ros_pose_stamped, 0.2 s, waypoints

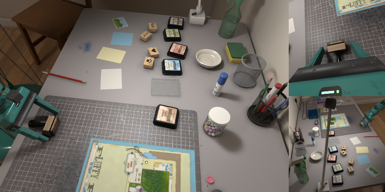R 531 -368 24, 67 1 -74, 2 -100 0, 84. Camera 824 -675 592, -3 62 -78, 99 10 4
pose: {position: {x: 0.5307, y: -0.3679, z: 0.0241}, orientation: {x: -0.934, y: -0.009, z: -0.358, w: 0.003}}
gripper: {position: 0.0844}

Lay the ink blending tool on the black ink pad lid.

pose: {position: {x: 0.5309, y: -0.3678, z: 0.0242}, orientation: {x: -0.934, y: -0.009, z: -0.358, w: 0.003}}
gripper: {position: 0.0444}
